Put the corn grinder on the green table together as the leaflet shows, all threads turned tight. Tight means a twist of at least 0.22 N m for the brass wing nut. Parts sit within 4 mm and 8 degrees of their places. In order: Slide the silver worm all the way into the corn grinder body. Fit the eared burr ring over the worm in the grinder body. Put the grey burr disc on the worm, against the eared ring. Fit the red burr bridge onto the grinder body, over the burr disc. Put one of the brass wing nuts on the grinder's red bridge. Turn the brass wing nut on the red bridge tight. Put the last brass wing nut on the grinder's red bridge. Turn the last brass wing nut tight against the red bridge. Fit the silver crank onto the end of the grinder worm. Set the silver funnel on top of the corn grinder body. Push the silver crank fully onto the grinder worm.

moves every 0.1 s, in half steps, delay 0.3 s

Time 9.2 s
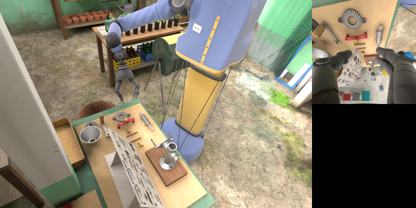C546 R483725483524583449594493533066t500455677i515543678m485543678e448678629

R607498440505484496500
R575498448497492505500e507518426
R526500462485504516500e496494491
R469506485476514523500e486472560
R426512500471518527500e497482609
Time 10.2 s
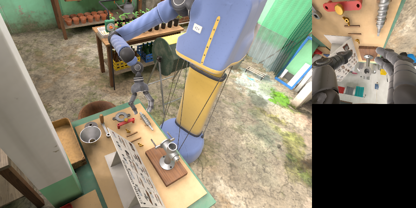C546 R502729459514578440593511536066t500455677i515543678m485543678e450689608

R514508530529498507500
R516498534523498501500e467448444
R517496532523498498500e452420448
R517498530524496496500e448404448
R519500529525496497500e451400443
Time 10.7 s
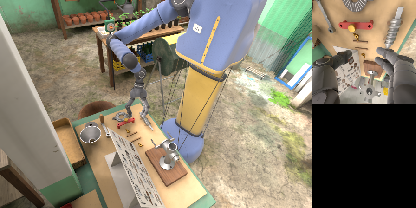C546 R496740462497589455590522537066t500455677i515543678m485543678e448688592

R520502532527496496500e459402445
R522500533527496496500e465406447
R523504534527496496500e475414442
R526514538532494499500e482412424
R523522534532494502500e492422416
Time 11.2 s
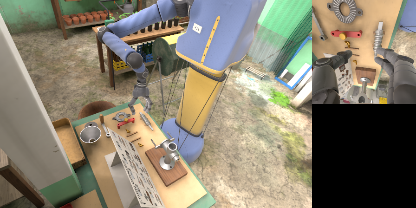C546 R501741470500596473589512543066t500455677i515543678m485543678e437665577

R515526521526494504500e500436422
R509522513518494505500e503458443
R503510507e503480473
Re500494496
hold
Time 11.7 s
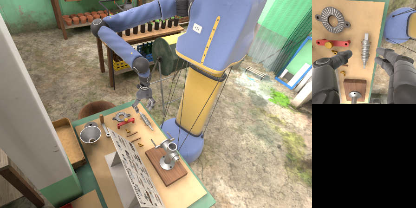C546 R507746478501600496587501549066t500455677i515543678m485543678e433645557

hold
hold
R504498498
R507496497
hold
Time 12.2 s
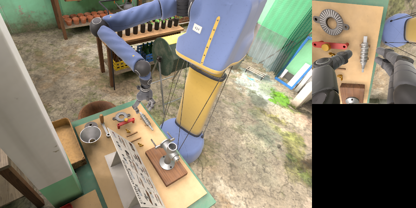C546 R507747479500600500586500551066t500455677i515543678m485543678e433642553

hold
hold
R504528500t500505500i500495500m500495500e500492496
R506558502e501478484
R506570502t500505500i500495500m500495500e501470477
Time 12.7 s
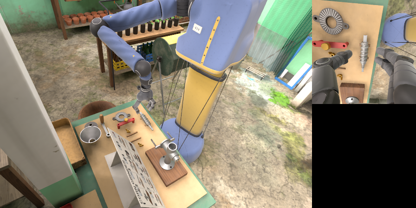C546 R507747479500600500586500551066t500455677i515543678m485543678e434642553

R504564500t500505500i500495500m500495500e502476478
R502556501t500505500i500495500m500495500e502496489
R503548502t500505500i500495500m500495500e503514499
R503528502t500506500i500495500m500495500e502520508
Rt500506500i500495500m500495500e499508509
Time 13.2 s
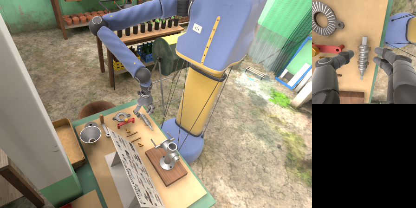C546 R508760479500600500586500551055t500460677i515538678m485538678e434637547

Rt500506500i500495500m500495500
Rt500506500i500495500m500495500
Rt500502500i500495500m500495500
Rt500500499i500495500m500495500
Ri500495500m500495500
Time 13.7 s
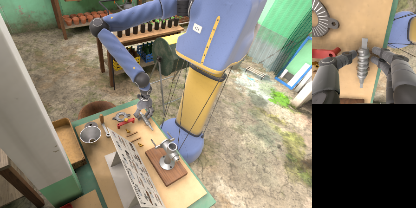C546 R508767479500600500586500551039t500469677i515531678m485531678e435639546

Ri500495500m500499500
Ri500494500
Rt500500501m500501500
R500498500i500494500
R501488498t500504499i500495498m500496499
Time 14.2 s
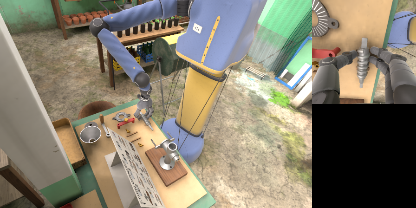C546 R508767479500600500586500551034t500469676i515526678m485526678e435639546

R501472498t500513496i500489496m500489497
R504442493t500520492i500483493m500483494
R507420485496500500500t500521492i500482494m500483494
R515416458488500500500t500522492i500482494m500483494
R526426429483502501500e502468478
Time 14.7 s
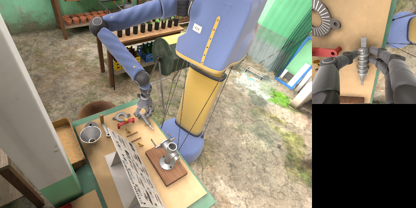C546 R508764479500600500586500551031t500471676i515524678m485525678e435638547

R532436409491502504500i500480493m500489497e519462434
R530444401501500506500t500509498i500490498m500492499
R521438400511500505500i500494499m500493499
R514430407513502501500t500491508i500506506m500506505e541442410
R513430409510502499500t500492507i500505505m500505505e543408414
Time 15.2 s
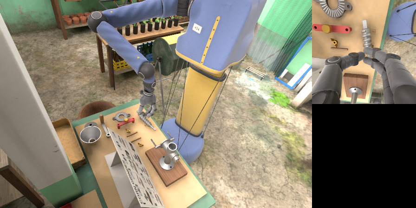C546 R512745463499600492586505550000t500492669i515506672m485508673e435628539

R515440413505500496500t500494505i500503504m500503504
R521458423t500501501i500498501m500498501
R523484446501500498500t500504500m500496500e545416441
R518494469i500497500e536414454
Rt500504500
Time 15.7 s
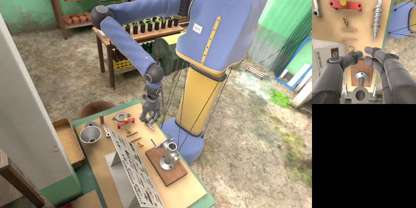C546 R516729438500600500587500550002t500485676i515510678m485511678e447610515

Rt500503499i500497499m500498499
Rt500511495i500491496m500491496
Rt500518491i500485493m500485493
hold
Rt500509495i500492496m500492497
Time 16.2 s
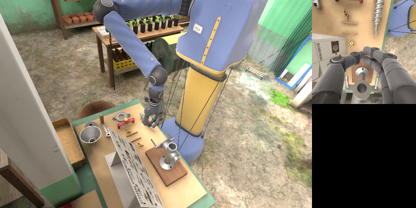C546 R518728433500600500587500550000t500491676i515506678m485507677e453599507

R504498500t500503499i500497499m500497500
Rt500497501i500502501m500502501
hold
R502498501t500499500i500501500m500501500
hold
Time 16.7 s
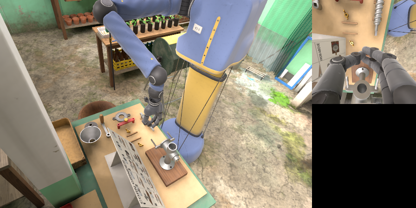C546 R518728433500600500587500550000t500493675i515504677m485504677e453599507

R500502512497500501500t500497501i500503501m500503501
R497508531492500502500t500484502i500515502m500515502
R492516557483500504500t500472502i500531502m500532502
R486524581478498505500t500469500i500527500m500527500
R481530593481498507500t500478499i500521499m500521499
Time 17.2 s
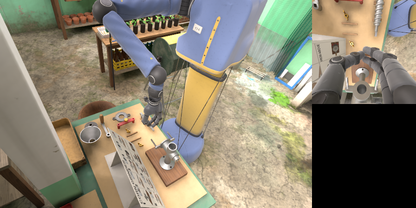C546 R518729434500600499587501550000t500490676i515507678m485507678e452599508

R479536593491500511500t500488499i500514499m500514499e467518555
R479536589502502508500
R481528590512502503500
R481522590517500496500
R481526593518498490500
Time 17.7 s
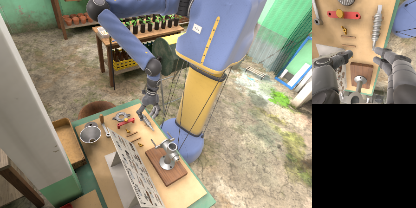C546 R512737456493599486586513550062t500456676i515540678m485540678e441604524

R486532579516500489500i500501500e472524558
R493538548513500491500e484526533
R499534516e496524510
Re497516505
hold
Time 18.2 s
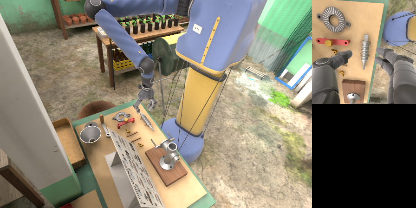C546 R508745478499600498586502550066t500455676i515543678m485543678e435608538

R503496499
hold
hold
R504526498t500504500i500496500m500496500
R506554494500498500500t500505500i500495500m500495500
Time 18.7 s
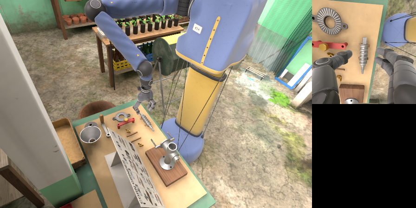C546 R508749479500600500586500551066t500455676i515543678m485543678e434611539

R506564494t500505500i500495500m500495500e506544490
R504558493t500505500i500495500m500495500
R506552499t500505500i500495500m500495500
R503544502t500505500i500495500m500495500
R502524501t500505500i500494500m500495500
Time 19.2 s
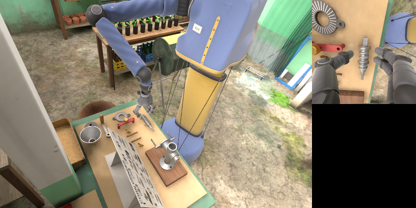C546 R508759478500600500586500551057t500460677i515539678m485539678e435618537

R503506499t500505500i500494500m500495500
Rt500505500i500495500m500495500
Rt500505500i500494500m500495500
Rt500505500i500499500m500495500
Rt500505500m500495500
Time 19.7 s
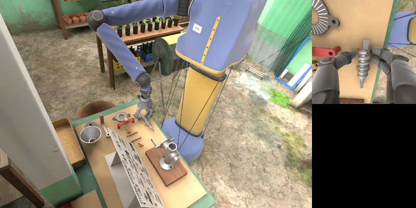C546 R508767478500600500586500551042t500467677i515531678m485532678e436624536

Rt500501500m500495500
Rt500503499i500496499m500497499
Rt500506498i500493498m500496498
Rt500507498i500492498m500495498
Rt500508498m500494499
R503484499m500493498
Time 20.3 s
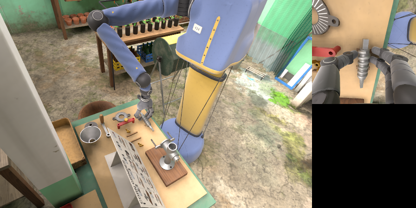C546 R508767478500600500586500551034t500472677i515530678m485527678e436624536

R503470499t500508498i500494499
R503462499t500509497i500494499m500491497
R502460501
R503472502t500511497i500493499m500490497e496482507
Re497492505
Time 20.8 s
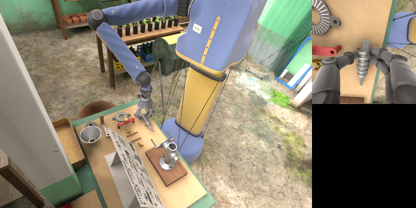C546 R508765478500600500586500551031t500473676i515527677m485527678e436623536

R503494499t500513496i500492498m500488496
hold
Rt500514495i500490497m500486496
R503496499498500499500
R503500499503500502500t500516494i500490497m500485495
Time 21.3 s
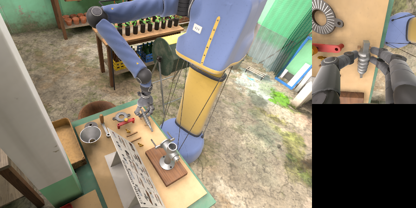C546 R508760478500600500586500551030t500474676i515526678m485527678e436619537

R504508498510500506500
R508516495517500511500t500517494i500488497m500484495
R508520495519500512500
R506520494520500513500t500518493i500486496m500484495e546508420
R505520496520500513500
